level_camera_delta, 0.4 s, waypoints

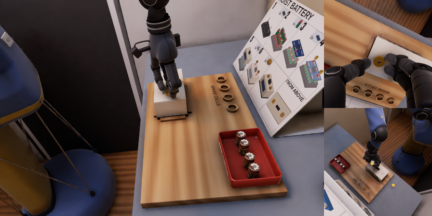R -36 386 554, 0 100 0, -36 0 93, 29, tips 0 -27 176, 15 25 178, -15 24 178. Base. Camera 515, -9 64 76, 99 15 0

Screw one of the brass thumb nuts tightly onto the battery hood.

R500499501499410500501t500500500i500500500m500501500 B500500500
